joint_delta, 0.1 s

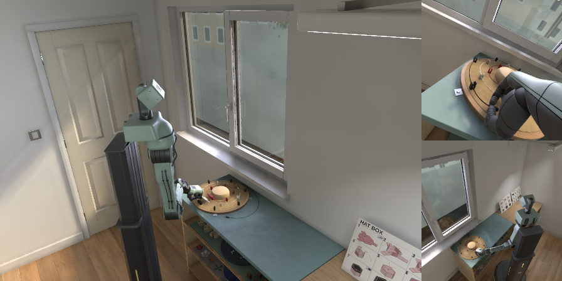R joints -93 4 86 -36 -61 74, 148 538 31, -3 23 -97, 84 53 10, 0, tips 23 44 129, 25 65 131, 8 54 76, -13 52 67. Torso joints 767. Base. Camera 435 -1442 1381, -7 91 -41, 100 5 -6

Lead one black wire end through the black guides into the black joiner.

R501498495492516499500t503514494i504482486m500500500r500500500 B500500500
